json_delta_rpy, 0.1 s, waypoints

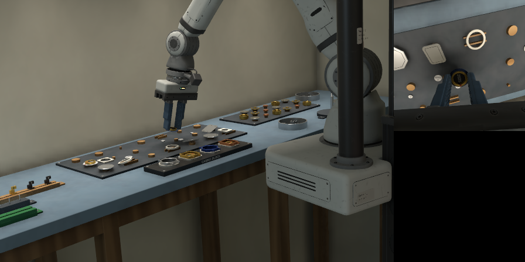R 481 258 55, 11 16 -98, -8 98 15, 26. Camera -1034 1130 454, 82 -52 -23, -54 -84 -6

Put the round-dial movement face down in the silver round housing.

{"arm": {"position": {"x": -75.5, "y": 48.9, "z": 0.0}, "rotation": {"roll": -3.0, "pitch": 6.9, "yaw": -37.3}, "grip": 0.22}}
